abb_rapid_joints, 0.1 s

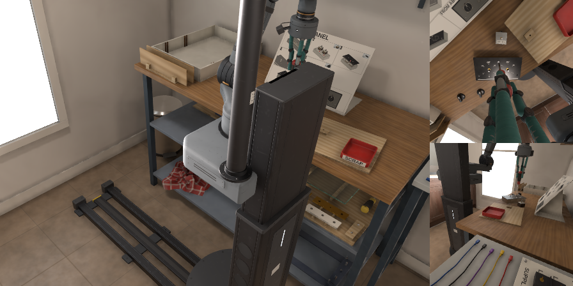R joints 39 53 15 97 -23 80 -33, 170 -437 1088, 0 0 -100, -99 -13 0, 31. Torso joints 791. Base. Camera -543 791 1745, 54 -59 -60, -72 -70 5
MoveAbsJ [39.0,53.3,14.9,96.9,-22.7,80.5,-32.8], vmax, fine, tool0;
g_MoveTo 30.7;
Set_torso [790.8];
Set_base [0.0,0.0,0.0];

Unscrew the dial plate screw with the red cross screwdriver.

MoveAbsJ [36.1,56.7,16.2,95.0,-23.2,81.2,-7.7], vmax, fine, tool0;
g_MoveTo 1.0;
Set_base [0.2,0.0,0.0];
